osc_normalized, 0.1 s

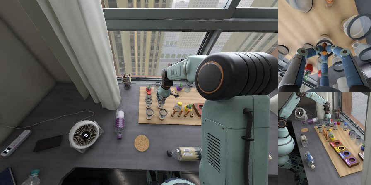R 500 42 107, 0 -1 -100, -41 91 0, 9, tips 0 -13 146, 11 6 146, -11 6 146. Base. Camera 55 212 691, 67 1 -74, 2 -100 0

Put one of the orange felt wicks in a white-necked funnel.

[0.000, 0.000, 0.000, 0.000, 0.000, 0.000, 1.00, 0.000, 0.000, 0.000, 0.000, 0.000, 0.000, 0.000, 0.000, 0.000, 0.000, 0.000, 0.000]
